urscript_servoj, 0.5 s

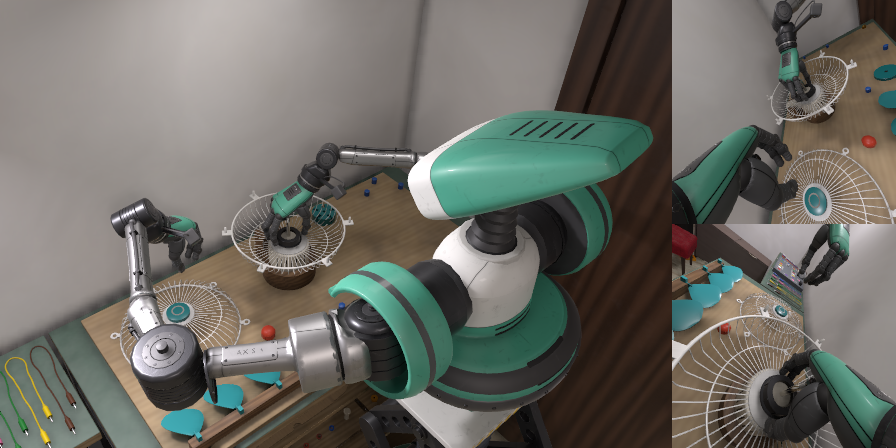R joints 71 25 -77 72 93 -57 -38, 543 -4 141, 0 0 -100, 25 97 0, 63, tips 15 8 125, 24 86 126, 6 86 125, -10 41 66, -22 39 60. L joints 78 63 -75 86 107 -64 -43, 528 272 234, 0 1 -100, -50 87 1, 26, tips 15 -26 124, 24 -67 125, 6 -67 125, -10 -40 66, -21 -39 59. Torso joints 350. Base. Camera -349 637 1159, 56 -49 -67, -64 -77 4
servoj([1.2357, 0.4396, -1.3416, 1.2507, 1.6159, -0.9881, -0.6577]) # right
rq_move(87) # right
set_thumb([0.015, 0.008, 0.125]) # right
set_index([0.024, 0.086, 0.126]) # right
set_middle([0.006, 0.086, 0.125]) # right
set_ring([-0.010, 0.041, 0.066]) # right
set_little([-0.022, 0.039, 0.060]) # right
servoj([1.3569, 1.0957, -1.3070, 1.5067, 1.8721, -1.1095, -0.7442]) # left
rq_move(186) # left
set_thumb([0.015, -0.026, 0.124]) # left
set_index([0.024, -0.067, 0.125]) # left
set_middle([0.006, -0.067, 0.125]) # left
set_ring([-0.010, -0.040, 0.066]) # left
set_little([-0.021, -0.039, 0.059]) # left
set_torso([0.350])
set_base([0.000, 0.000, 0.0000])

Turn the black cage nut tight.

servoj([1.3201, 0.0502, -1.2590, 0.5331, 1.8239, -1.5211, -1.6806]) # right
set_ring([-0.010, 0.040, 0.065]) # right
set_little([-0.022, 0.039, 0.059]) # right
servoj([1.3574, 1.0962, -1.3071, 1.5090, 1.8714, -1.1093, -0.7423]) # left
rq_move(185) # left
set_base([0.000, 0.000, -0.0001])
